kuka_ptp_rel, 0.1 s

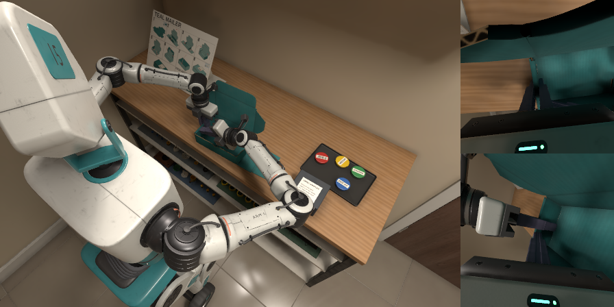R joints 70 33 -88 95 115 -30 29, 471 89 866, 6 87 -48, 16 -48 -86, 0. L joints 92 25 -101 85 93 -79 61, 505 110 821, 0 -1 -100, 3 -100 1, 10. Torso joints 303. Base. Camera -5 -419 1701, 44 34 -83, 59 -81 -2

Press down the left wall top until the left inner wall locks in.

R: PTP_REL {A1 0.48, A2 3.13, A3 1.23, A4 2.43, A5 0.82, A6 -1.58, A7 -0.03}
R: GRIP(1.1)
L: PTP_REL {A1 -0.06, A2 -0.04, A3 -0.01, A4 -0.15, A5 0.02, A6 0.02, A7 -0.11}
L: GRIP(8.3)
